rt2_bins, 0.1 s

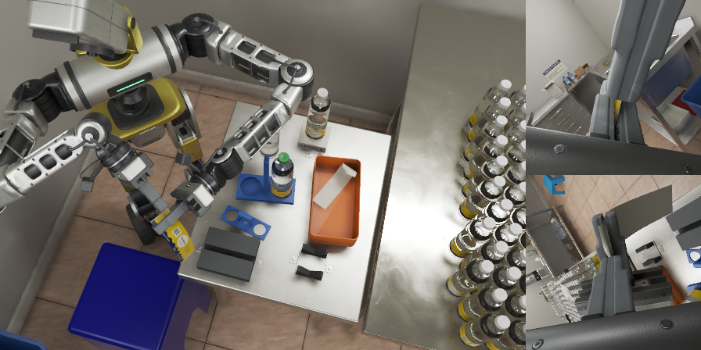R 471 -63 382, 72 26 -64, -60 -22 -77, 0. L 508 -85 359, 34 -94 0, -60 -22 -77, 2. Base. Camera 932 -62 1393, -38 20 -90, 47 88 0

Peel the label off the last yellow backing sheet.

0 128 128 128 128 128 128 255 128 128 128 128 128 128 254 128 128 128
